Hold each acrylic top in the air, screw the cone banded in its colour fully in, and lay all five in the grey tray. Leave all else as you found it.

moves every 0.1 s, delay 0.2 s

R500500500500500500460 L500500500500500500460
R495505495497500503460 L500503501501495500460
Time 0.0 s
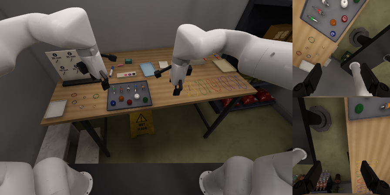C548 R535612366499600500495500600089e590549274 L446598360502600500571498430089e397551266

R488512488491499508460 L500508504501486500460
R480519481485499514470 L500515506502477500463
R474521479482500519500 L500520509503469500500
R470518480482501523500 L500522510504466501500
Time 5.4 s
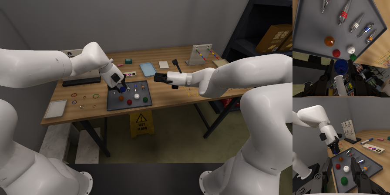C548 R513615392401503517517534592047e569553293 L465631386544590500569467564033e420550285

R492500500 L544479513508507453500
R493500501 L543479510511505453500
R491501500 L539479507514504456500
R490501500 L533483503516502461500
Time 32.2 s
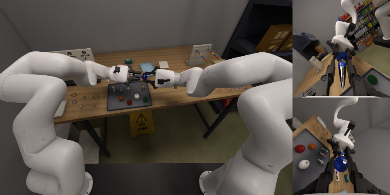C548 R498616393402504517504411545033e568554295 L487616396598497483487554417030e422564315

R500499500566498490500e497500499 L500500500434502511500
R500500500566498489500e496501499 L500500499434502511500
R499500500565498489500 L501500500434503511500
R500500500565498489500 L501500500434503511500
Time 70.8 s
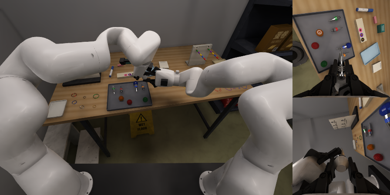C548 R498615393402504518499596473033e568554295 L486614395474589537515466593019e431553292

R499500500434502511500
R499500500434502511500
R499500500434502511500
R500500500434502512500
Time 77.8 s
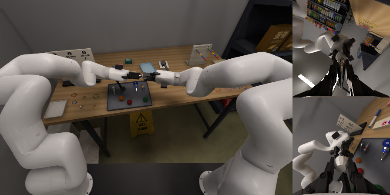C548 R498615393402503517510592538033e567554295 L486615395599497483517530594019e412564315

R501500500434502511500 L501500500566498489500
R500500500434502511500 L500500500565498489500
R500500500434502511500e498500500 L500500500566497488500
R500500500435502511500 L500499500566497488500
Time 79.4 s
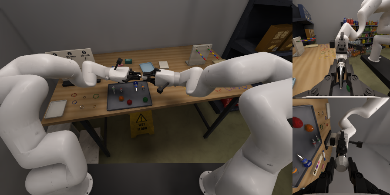C548 R498615393401503517497400504033e569554295 L487615395598496483483512402019e410564316

hold
R500500500
hold
L500500500500500500511
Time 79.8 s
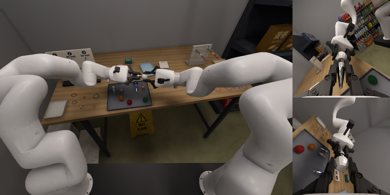C548 R498615394402503517506413550033e569554295 L487615395599496483488558419019e409564315

hold
hold
hold
R500499500503500500500 L500500500496500501500
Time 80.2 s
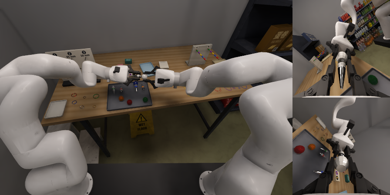C548 R498615393401504517505413550033e569554295 L487615395599496483488558419030e409564315

R500499500524499496500 L500500500475501504500
R500500500547498492500 L500500500452502508500
R500500500562498490500 L500500500438503511500
R500500500565498489500 L500500500435503511500
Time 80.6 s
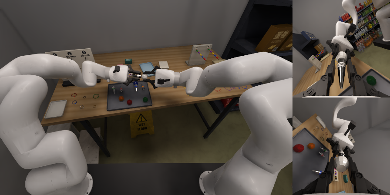C548 R498615393401503517504409541033e569554295 L487615395599497483487549414030e409564315

R500500500566498489500 L500500500434502511500
R500499500566498489500 L500501500433502511500
R500499500565498489500e496500499 L500500500434502512500
R499499500566497489500 L500500500434502511500
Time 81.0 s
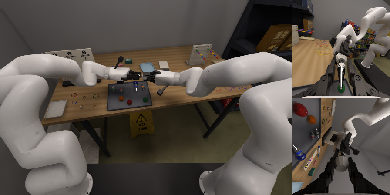C548 R498615394402504517490410459033e569554295 L487615395598496483483465408030e410564316

R499500500565498489500 L500500500435502511500
R500500500566498489500 L500500500435502511500
R500500499565498489500 L500500500435503511500
R500499500565498489500 L500499500435503511500
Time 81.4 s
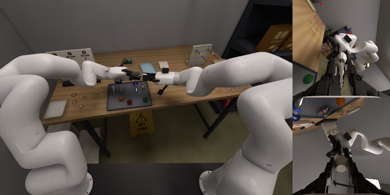C548 R498615394401503517483476404033e568554295 L487615395599496483491405469030e410564315

R501500500566498489500 L500500500434502511500
R500500500566497489500 L500500499434502511500
R500500499566498489500 L501500499434502511500
R500500500566498489500e496501499 L500501500433503512500
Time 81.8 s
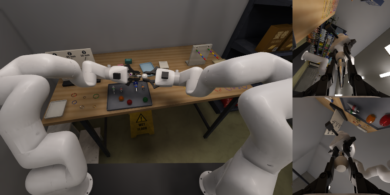C548 R498615394402503517488561421033e568554295 L487615395598496483506416554030e411564316

R500500499566498489500 L500500500434503511500
R500500500566498489500 L500499501434502511500
R500500500565497489500 L499501500435502511500
R500500500566497489500 L500499500434503511500
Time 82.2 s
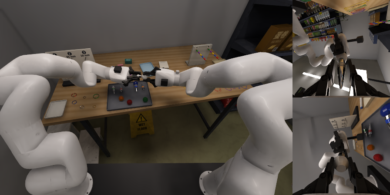C548 R498615393402504517503600497033e567554295 L487615395598497483517490598030e411564315

R500500500566498489500 L500500500434503511500
R500500500565498489500 L500500500435502512500
R500500500566498489500e496500499 L500500500434502512500
R500500501566497489500 L500500500435502511500
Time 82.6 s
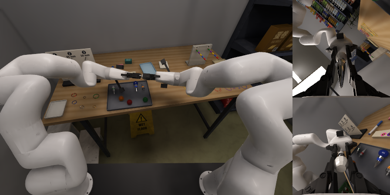C548 R498615393401503517515565575033e567554295 L487615395598496483515571569030e411564316

R500500501565497489500 L500501500435502511500
R500500500562498490500 L500500500438502510500e505500501
R500500500542499493500 L501499500458502507500
hold
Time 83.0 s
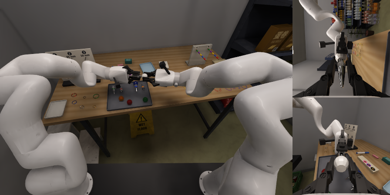C548 R498615393401503516516481597033e566554295 L487616395599497483501599489030e412564315

L500500500
R500499500500500500500 L500501500500500500500
hold
L500500500
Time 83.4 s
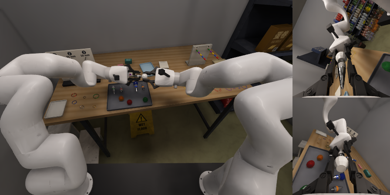C548 R498615394401504517512447584033e566554295 L487615395598497483495589454030e413564315

R500500500 L500500500500500500470
hold
hold
R500500500501500500500
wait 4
